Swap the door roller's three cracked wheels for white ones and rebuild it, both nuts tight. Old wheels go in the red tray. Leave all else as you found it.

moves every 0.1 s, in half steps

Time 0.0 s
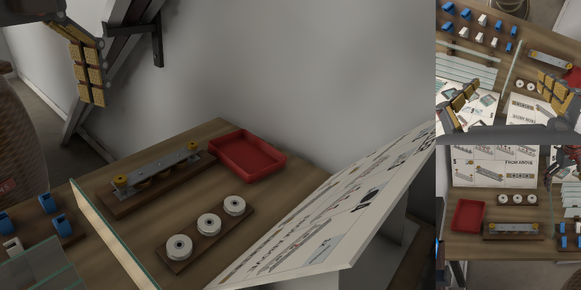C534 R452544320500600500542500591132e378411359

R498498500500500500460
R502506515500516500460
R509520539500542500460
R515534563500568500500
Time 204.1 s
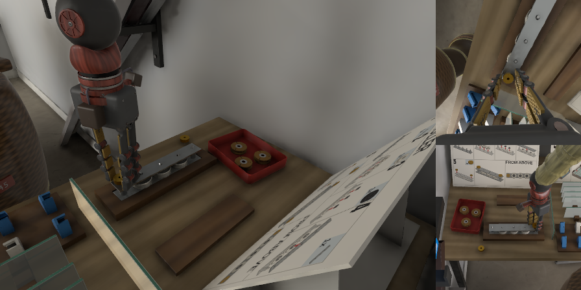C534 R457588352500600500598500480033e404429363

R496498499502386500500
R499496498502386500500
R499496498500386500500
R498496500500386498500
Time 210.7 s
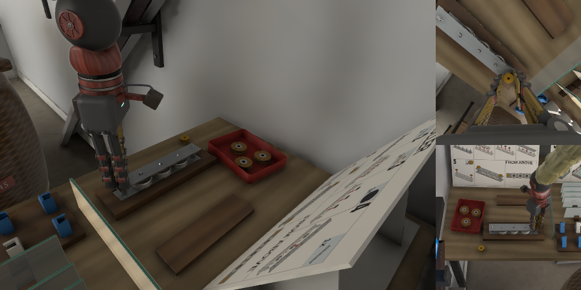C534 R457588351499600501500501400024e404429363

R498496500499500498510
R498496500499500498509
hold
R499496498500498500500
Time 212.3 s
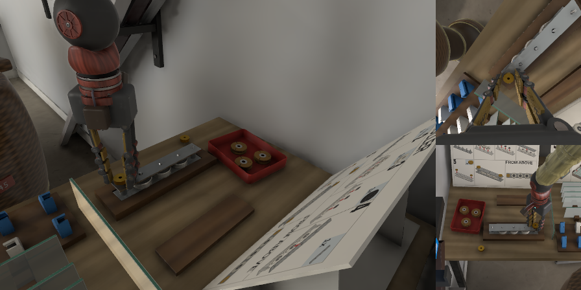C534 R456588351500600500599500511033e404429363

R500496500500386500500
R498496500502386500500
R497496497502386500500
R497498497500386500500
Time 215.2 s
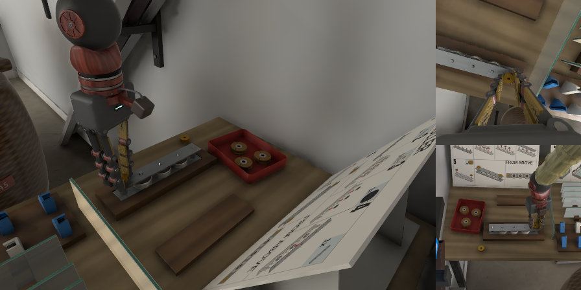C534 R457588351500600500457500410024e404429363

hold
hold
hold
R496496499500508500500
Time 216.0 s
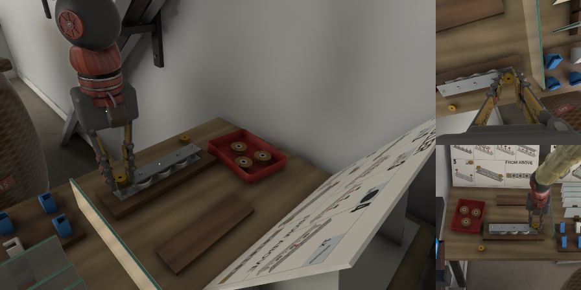C534 R457588351500600500412500453024e404429363

R498496500498614500500
R498496500498612500500
R498496500500614500500
R498496500500614500500
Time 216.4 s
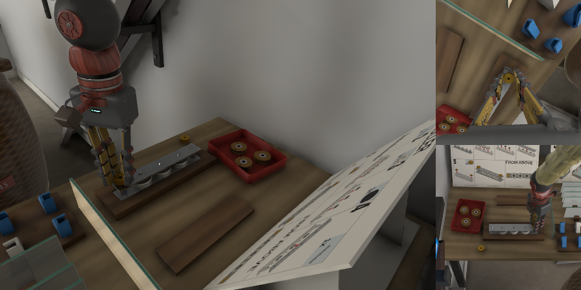C534 R457589351500600500406500534024e404429363

R498496500500614500500
R498496500500614500500
R498496500500614500500
R500496500500614500500
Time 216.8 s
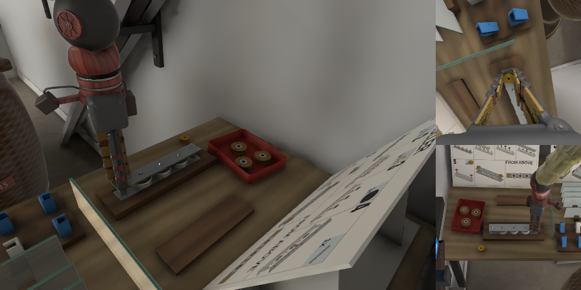C534 R456589351500600500462500592024e404429363

R500496500500614500500
R500496500500614500500
R500496500500614500500
R500496500500614500500
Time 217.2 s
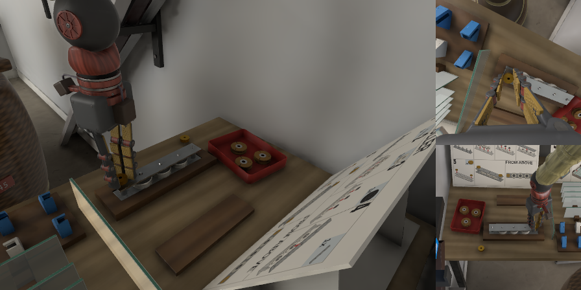C534 R456589351500600500542500591024e404429363

R500496500498614500500
R500496500498614500500
R500496500500614500500
R500496500500614500500
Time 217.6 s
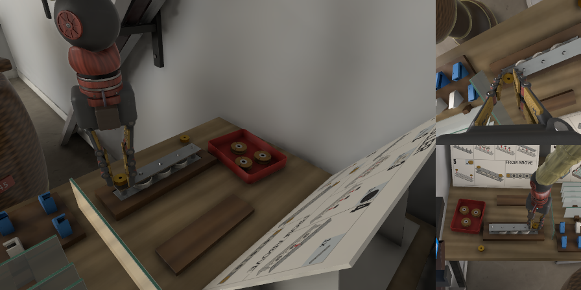C534 R456589351500600501596500529024e404429363

R500496500498614500500
R498496500498614500500
R499496498500614500500
R499496498500614500500
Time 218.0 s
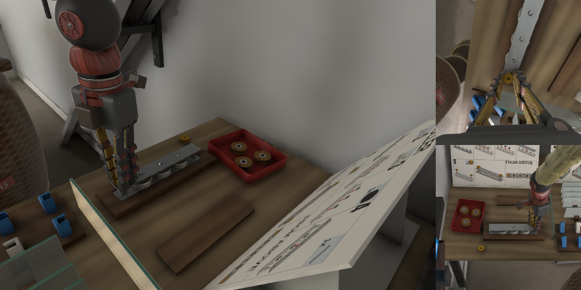C534 R457589351499600500586501449024e404429363

R499496498500614500500
R498496500498614500500
R498496500498612500500
R498496500498606500500
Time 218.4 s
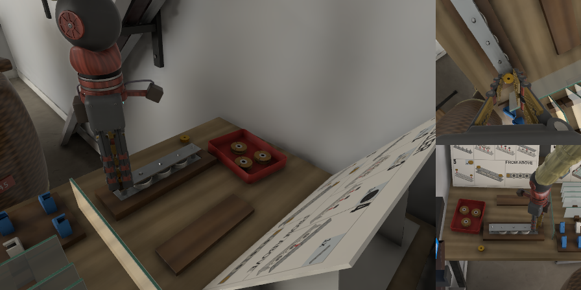C534 R457589352500600500521500402024e404429363

R499496498500568500500
R497496497500526500500
hold
R496496499
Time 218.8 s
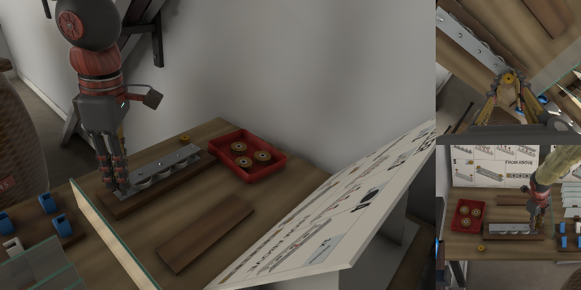C534 R457589351500600500500500400024e404429363

R496496499500498500510
R498496500500498500509
hold
hold
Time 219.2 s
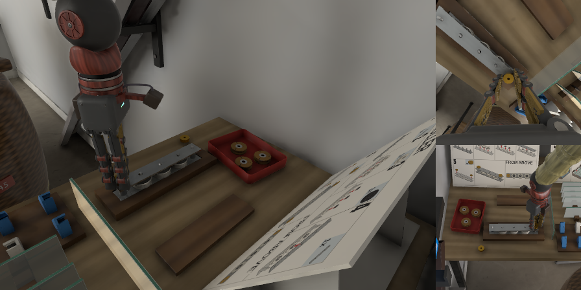C534 R457589351500600500501500400032e404429363

hold
hold
R496496499500494500500
R496496499500454500500
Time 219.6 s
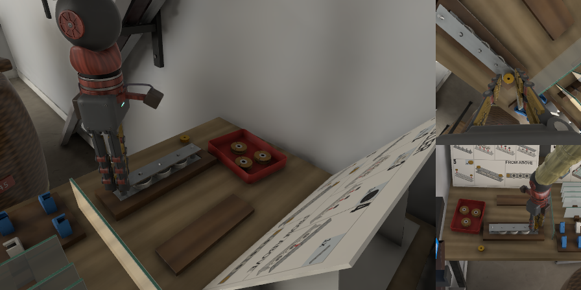C534 R457589351500600500503500400033e404429363

R496498499500412498500
R498498500500390498500
R498496500500386500500
R499496498500386500500
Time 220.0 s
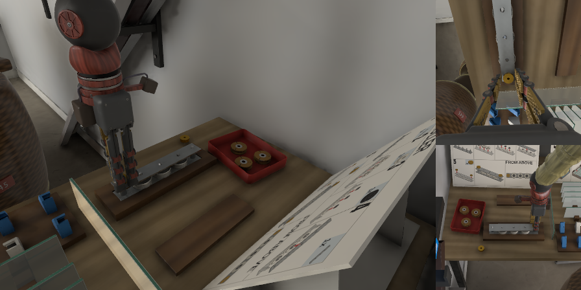C534 R457588351500600500575500434033e404429363

R498498500500386500500
R496498499502386500500
R496496499502386500500
R499496498500388500500
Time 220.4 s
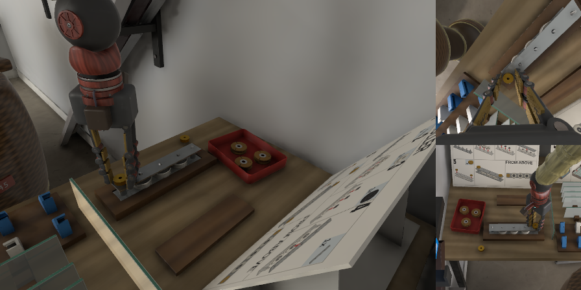C534 R457588351500600500599500511033e404429363

R498496500500388500500
R498498500500386500500
R496498499500386500500
R496498499502386500500
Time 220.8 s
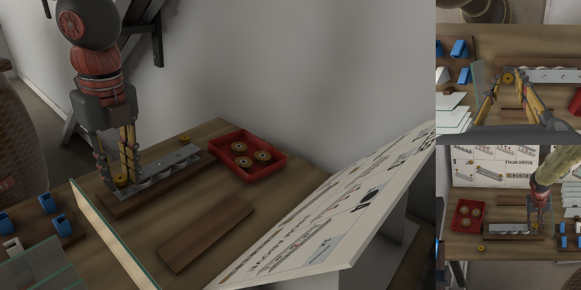C534 R457589351500600500559500581033e404429363

R498496500502386500500
R499496498500386498500
R498496500500386498500
R496496499500386500500
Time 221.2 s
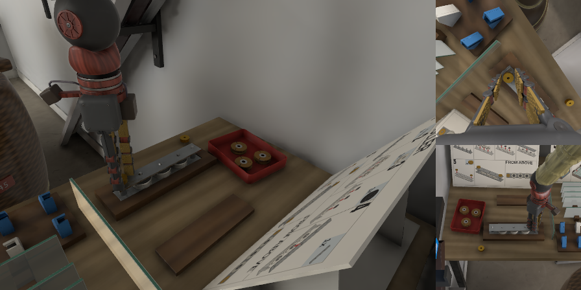C534 R457589351500600500489500599033e404429363

R498496500500386500500
R498498500500388500500
R498498500500388500500
R498498500500386500500
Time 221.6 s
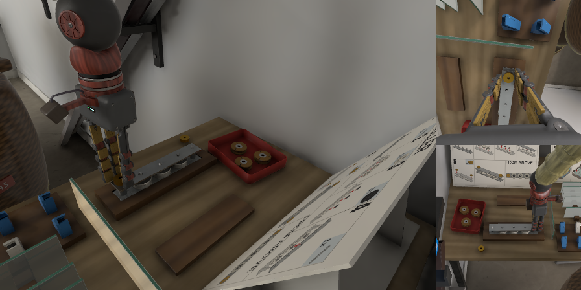C534 R457589351500600500414500551033e404429363

R498496500500386500500
R496496499502386500500
R496496499502386499500
R498498500500386498500
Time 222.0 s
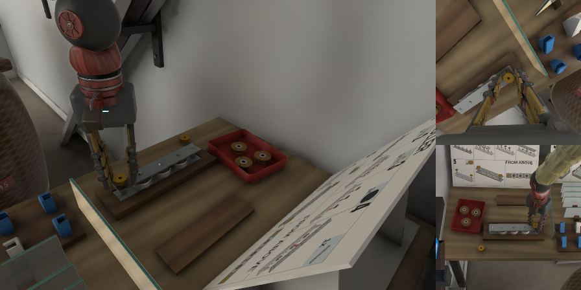C534 R457589351500600500405500470033e404429363

R498498500500386500500
R498496500500386500500
R498496500500394500500
R496496499500434500500
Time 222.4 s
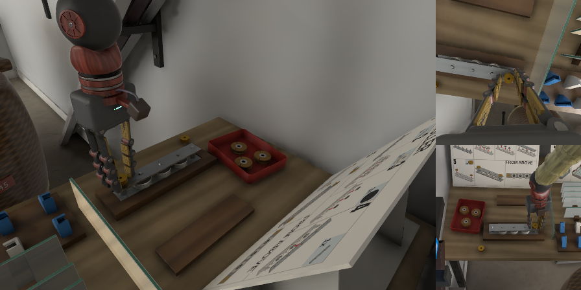C534 R457588351500600500453500412033e404429363

R496498499500474500500
hold
R498498500500500498481
R498496500
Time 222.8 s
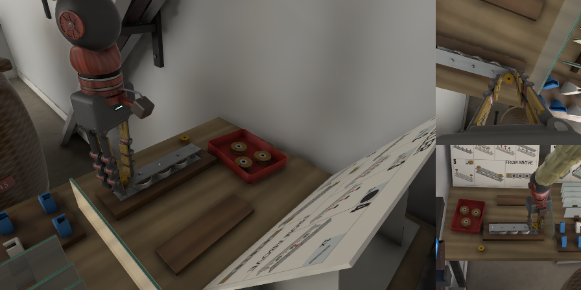C534 R457589351500600500457500410033e404429363

hold
hold
hold
hold
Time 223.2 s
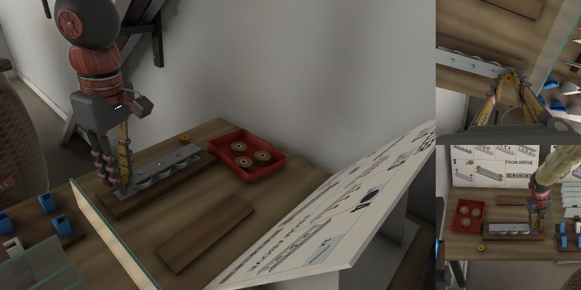C534 R457589351500600500457500410025e404429363

hold
hold
hold
hold
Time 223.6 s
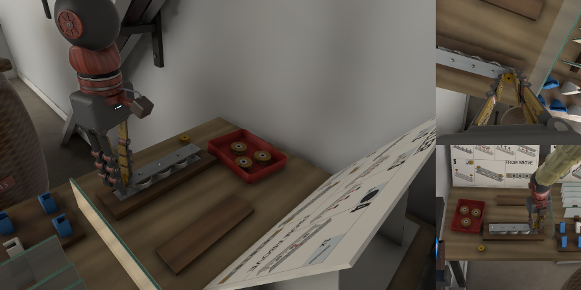C534 R457589351500600500457500410024e404429363

R499498498500508500500
R499498498500546500500
R498498500500588500500
R498498500500610500500
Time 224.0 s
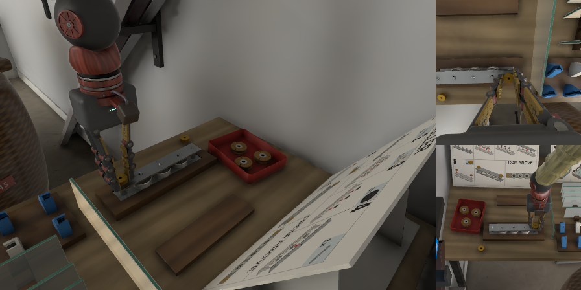C534 R457589351500600500424500436024e404429363

R498498500500614500500
R498498500500614500500
R498498500500614500500
R498498500500614500500
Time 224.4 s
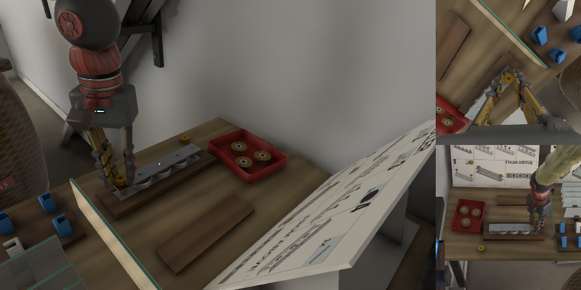C534 R457589351500600500401500513024e404429363

R498498500500614500500
R498498500500614500500
R498498500500614500500
R498498500500614500500
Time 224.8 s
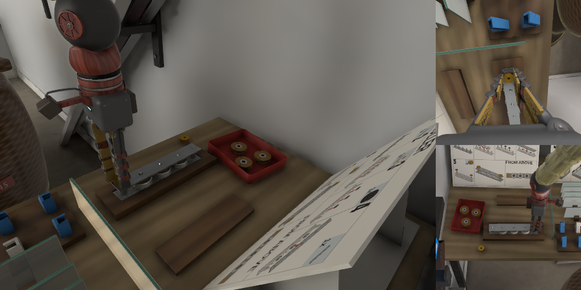C534 R457589351500600500443500582024e404429363

R498498500500614500500
R498498500500614500500
R498498500500614500500
R498498500500614500500
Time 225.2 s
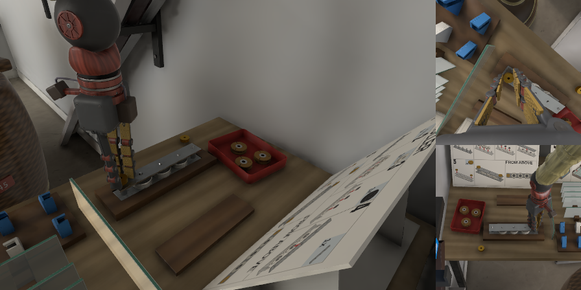C534 R456589351500600500523500597024e404429363

R498498500500614500500
R500498500498614500500
R500498500498614500500
R500498500500614500500
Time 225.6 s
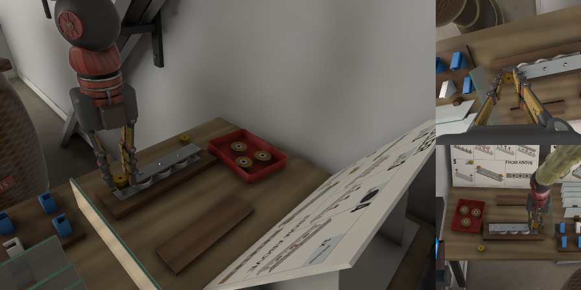C534 R456589351500600500587500549024e404429363

R500498500500614500500
R500498500500614500500
R500498500498614500500
R500498500498614500500
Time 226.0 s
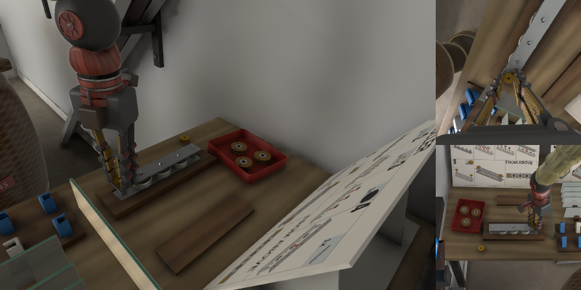C534 R456589351500600500595500468024e404430363

R500498500500614500500
R500498498500614498500
R499498498498614500500
R499498498498614500500
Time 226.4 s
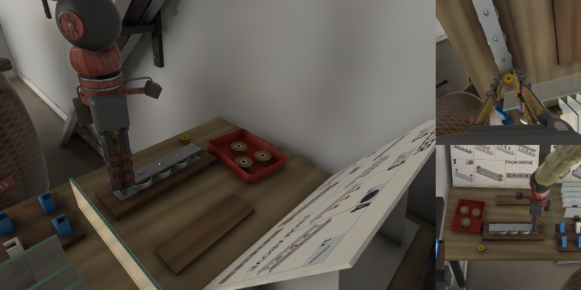C534 R457589352499600500540500408024e405430363

R499496498500606500500
R499496498499566498500
R499496498499524498500
hold
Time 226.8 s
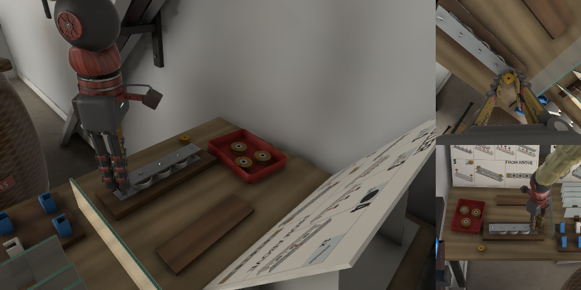C534 R457589352500600500501500400024e404429363

R499496498500500500500
hold
hold
R499496498498500500510
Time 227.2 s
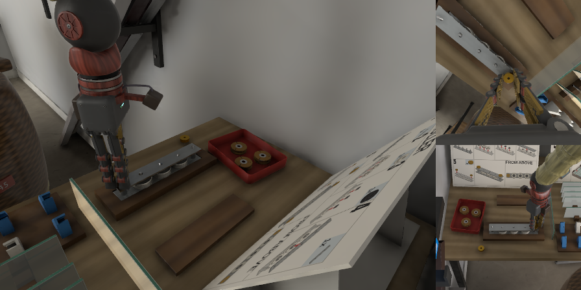C534 R457589352500600501500501400024e404429363

R499496498498500500509
hold
hold
hold
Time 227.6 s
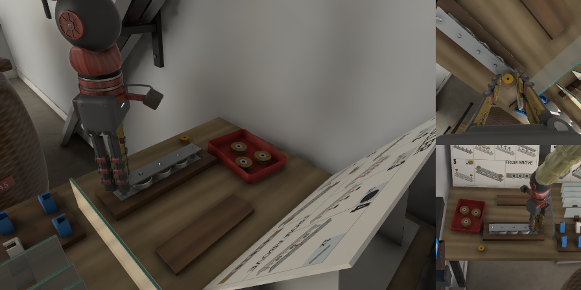C534 R457589351500600500500500400033e404429363

R496498501
R496498501500492500500
R496498499500454500500
R498496500500412500500
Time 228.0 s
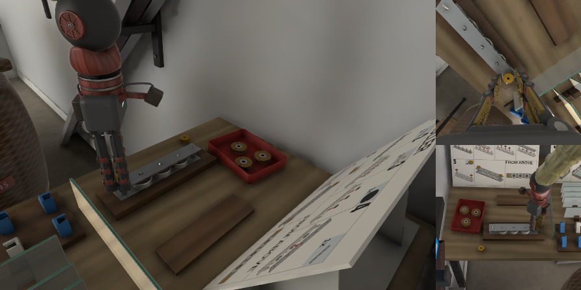C534 R457589351500600500522500403033e404429363

R498496500502390500500
R498496500502386500500
R496498499500386498500
R496498499500386498500
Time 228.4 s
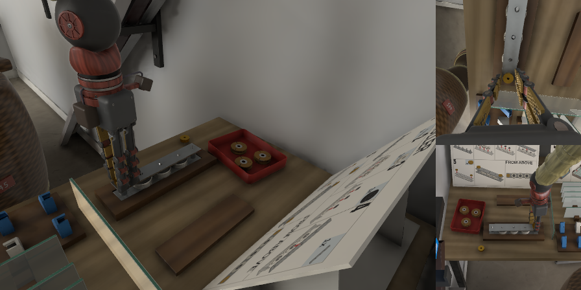C534 R457589351500600500587500451033e404429363

R496496499500388500500
R499496498500388500500
R498498500502386500500
R498498500502386500500
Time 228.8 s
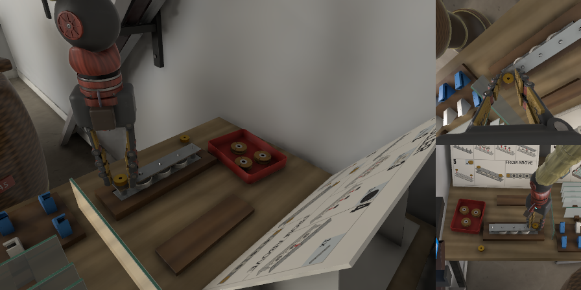C534 R457589351500600500598500521033e404429363

R498496500500386500500
R498496500500386500500
R496498499500388500500
R499498498500388500500
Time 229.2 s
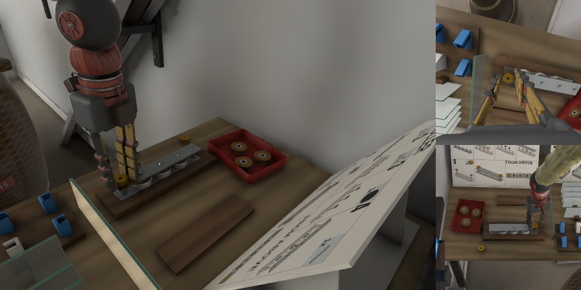C534 R457589351500600500541500591033e404429363

R499496498500386500500
R498496500502386500500
R496498499502386500500
R496498499500388498500
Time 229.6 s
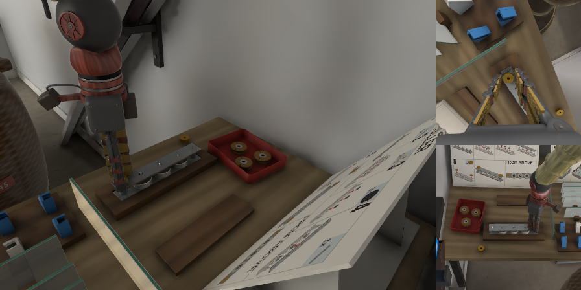C534 R457589351500600500460500592033e405430363

R498496500500388498500
R498496500500386500500
R498496500500386500500
R498498500500386500500
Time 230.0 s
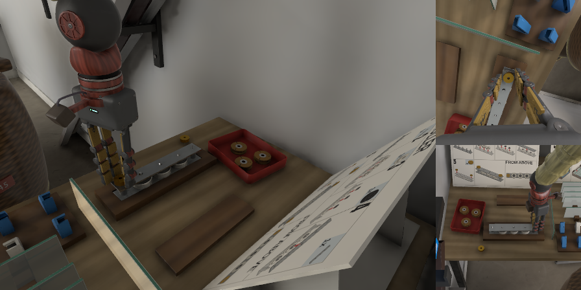C534 R457589351500600500406500533033e404429363

R498496500500388498500
R498496500500388498500
R496496499500386500500
R496498499500386500500
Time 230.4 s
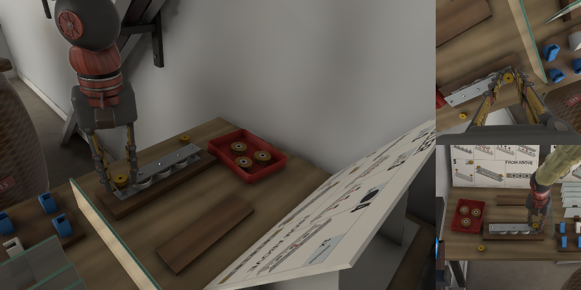C534 R457589351500600500412500452033e404429363

R498498500502386500500
R498498500502394500500
R498496500500434500500
R496496499500476500500
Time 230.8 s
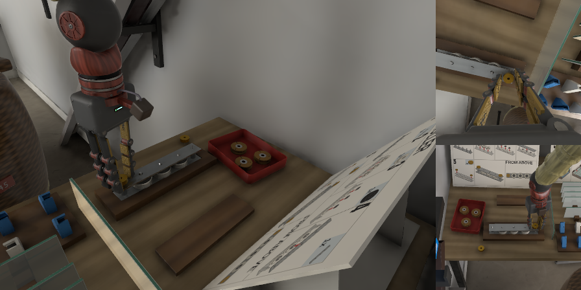C534 R457589351500600500455500411033e404430363

hold
R498498500500500498481
hold
R496496499500500500500
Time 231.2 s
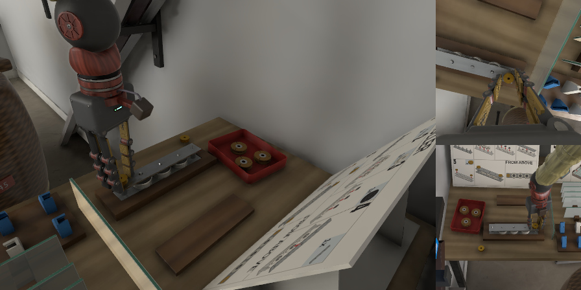C534 R457589351500600500455500411033e404429363

hold
hold
R498498500
hold
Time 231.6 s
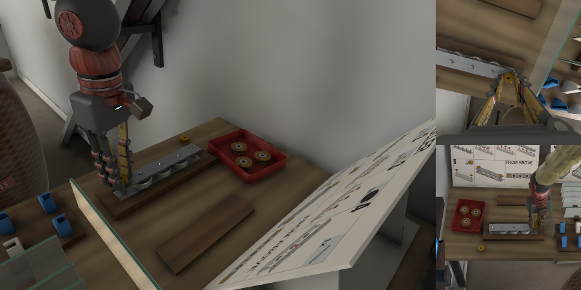C534 R456589351500600500455500411024e404429363

hold
hold
hold
R498498500500508500500
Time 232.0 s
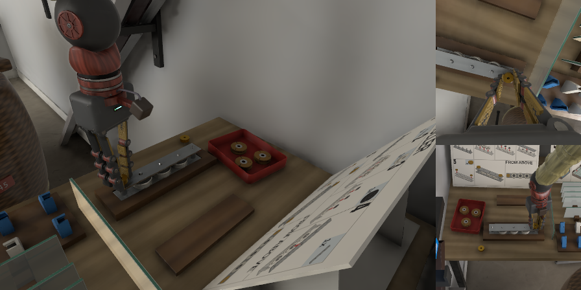C534 R456589351500600500455500411024e404429363

R498498500500544500500
R498498500500584500500
R498498500500604500500
R498498500500608500500
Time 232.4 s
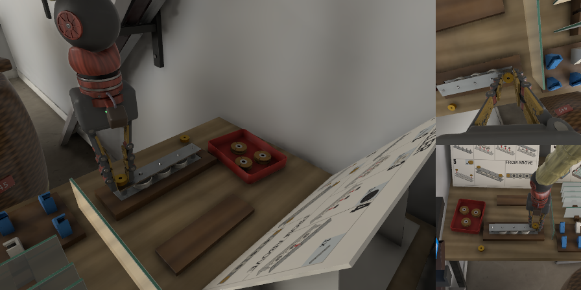C534 R456589351500600501412500452024e404429363

R498498500498610500500
R498498500498610500500
R498498500500608500500
R499498498500608500500
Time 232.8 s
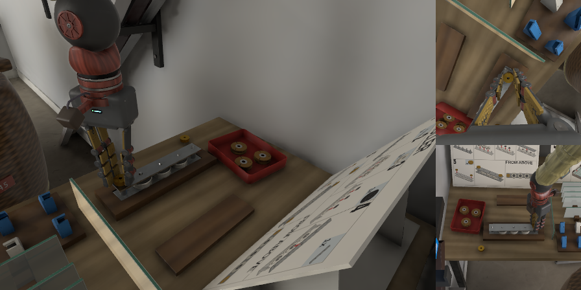C534 R457589351500600500402500520024e404429363

R498498500500610500500
R498498500500610500500
R498498500500608500500
R498498500500608500500
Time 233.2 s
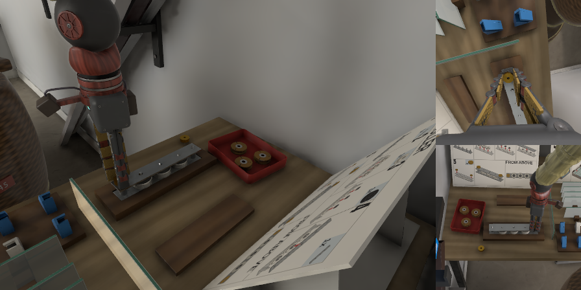C534 R457589351500600500446500584024e404429363

R498498500500610500500
R498498500500610500500
R498498500500610500500
R498498500500608500500
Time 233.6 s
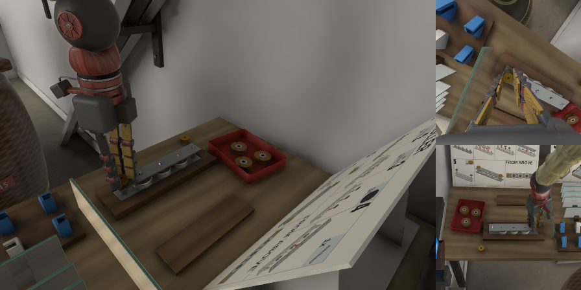C534 R457589351500600500532500595024e404429363

R498498500500608500500
R498498500500610500500
R498498500500610500500
R498498500500608500500
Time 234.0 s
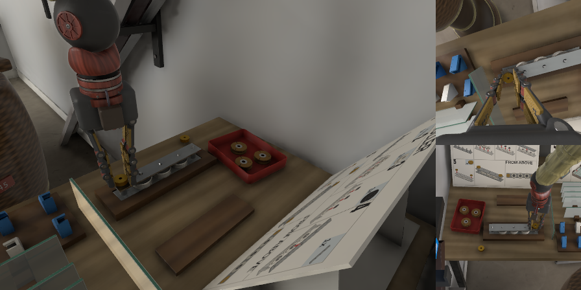C534 R457589351500600500585500552024e404429363

R498498500500608500500
R498498500500602502500
R498498500500566502500
R498498500500528500500
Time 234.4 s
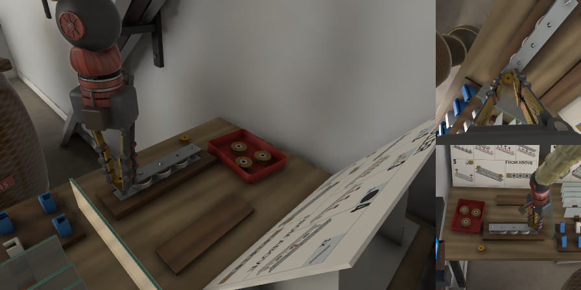C534 R457589351500600500599500488024e405430363

hold
hold
R498498500500526500500
R498498500500548500500
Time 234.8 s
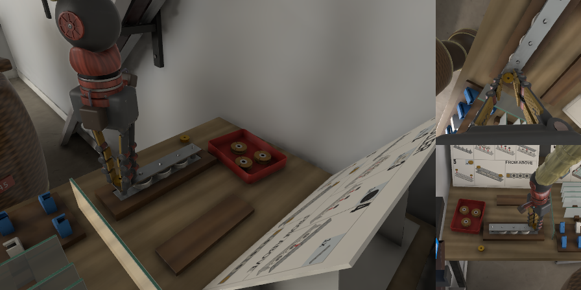C534 R457589351500600500597500476024e405430363

R498498500500560500500
R498498500500560500500
R500498500500560498500
R500498498500560498500
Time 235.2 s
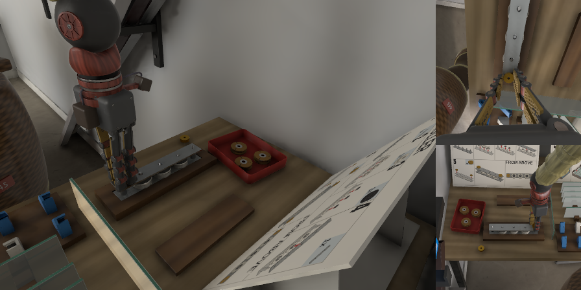C534 R456589352500600500579500439024e405430363

R500496498500560500500
R500496498498558500500
R499496498498558500500
R497496497500554500500
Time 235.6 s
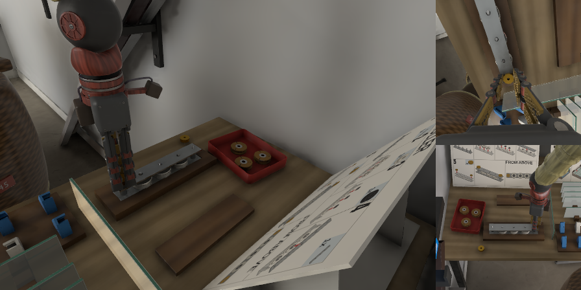C534 R457589352500600500548500412024e405430363

R497496497500536500500
hold
hold
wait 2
R497496497500504500512
